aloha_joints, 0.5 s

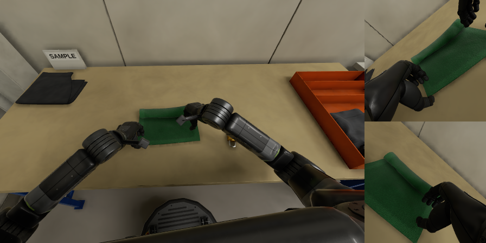R joints 30 30 -43 121 20 -83 45, 442 -95 70, 5 11 -99, 98 17 7, 37, tips 15 21 124, 21 73 126, 4 73 125, -12 74 122, -27 76 109. L joints 23 38 -44 128 16 -79 49, 400 118 49, 7 -10 -99, -98 17 -9, 38, tips 15 -20 125, 21 -73 126, 4 -73 125, -13 -74 122, -28 -76 109. Torso joints 305. Base. Head -8 52. Camera 81 -10 586, 58 -9 -81, -14 -99 0
[0.395, 0.656, -0.763, 2.240, 0.283, -1.374, 0.853, 0.40, 0.015, -0.020, 0.125, 0.021, -0.073, 0.126, 0.004, -0.073, 0.125, -0.013, -0.074, 0.122, -0.028, -0.076, 0.109, 0.531, 0.529, -0.745, 2.111, 0.357, -1.448, 0.792, 0.39, 0.015, 0.021, 0.124, 0.021, 0.073, 0.126, 0.004, 0.073, 0.125, -0.012, 0.074, 0.122, -0.027, 0.076, 0.109, 0.305, 0.000, 0.000, 0.000, -0.140, 0.909]

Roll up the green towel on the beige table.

[0.368, 0.674, -0.760, 2.233, 0.274, -1.337, 0.853, 0.40, 0.015, -0.020, 0.125, 0.021, -0.074, 0.125, 0.004, -0.073, 0.125, -0.013, -0.074, 0.122, -0.028, -0.076, 0.109, 0.357, 0.645, -0.739, 2.260, 0.271, -1.387, 0.841, 0.39, 0.015, 0.021, 0.125, 0.021, 0.073, 0.126, 0.004, 0.073, 0.125, -0.012, 0.074, 0.122, -0.027, 0.076, 0.109, 0.305, 0.000, 0.000, 0.000, -0.140, 0.909]
